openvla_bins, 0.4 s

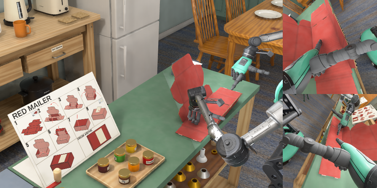R 506 -48 1896, 5 83 55, -71 42 -56, 73, tips 122 2 33, 23 146 94, 6 34 82, -9 30 78, -19 32 72. L 258 157 1712, -10 95 30, -32 26 -91, 79, tips 122 -1 32, 30 -157 74, 4 -33 83, -8 -30 78, -19 -32 72. Base. Camera 1805, 1 -86 -50

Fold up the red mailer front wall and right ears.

127 107 176 118 113 132 190 128 128 128 130 126 131 128 128 128 128 128 128 128 128 128 128 128 128 128 128 128 204 128 128 128 126 128 128 130 128 128 128 128 128 128 128 128 128 128 128
